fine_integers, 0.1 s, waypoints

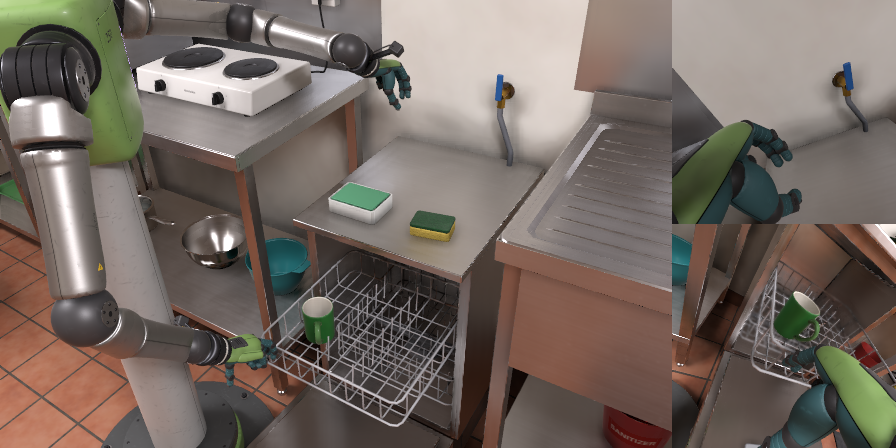R 245 -132 332, 7 12 -99, 87 48 12, 96, tips 15 -11 123, 24 104 125, 6 105 126, -10 40 66, -21 39 59. L 704 212 803, 33 0 -94, -57 -80 -20, 35, tips 15 -22 124, 23 -71 125, 6 -72 125, -10 -40 66, -22 -39 60. Camera 346 -1115 1361, 11 82 -56, 98 -17 -7
24480,-13243,33203,15851,27021,2158,9600,1470,-1127,12321,2386,10402,12491,620,10509,12563,-1021,4014,6575,-2136,3884,5940,70370,21190,80307,-28378,9551,-4882,3475,1498,-2168,12363,2350,-7106,12501,639,-7180,12496,-1009,-4003,6581,-2157,-3866,5965

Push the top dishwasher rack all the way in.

31538,-6539,33535,15226,28037,2389,9600,1473,-1125,12329,2388,10634,12365,630,11115,12470,-1036,4040,6518,-2101,3887,5945,70381,21187,80305,-28257,9494,-4925,3496,1509,-2176,12365,2352,-7100,12503,636,-7185,12492,-1018,-4021,6539,-2131,-3865,5967
